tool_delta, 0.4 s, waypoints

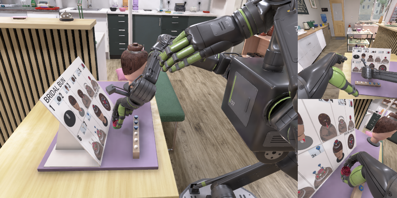R -109 469 673, -30 95 -9, -30 0 95, 26, tips 15 26 124, 24 66 125, 6 67 125, -10 42 56, -22 42 51. L 89 146 486, -33 79 51, 90 10 42, 96, tips 15 12 123, 21 -106 124, 4 -106 125, -13 -107 122, -28 -104 102. Base. Camera 1285, 2 47 88, 100 -3 0

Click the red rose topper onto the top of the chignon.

R498556430500500500485t503527491i498486496m500486495r499501499l500501499 L500500500500500500500
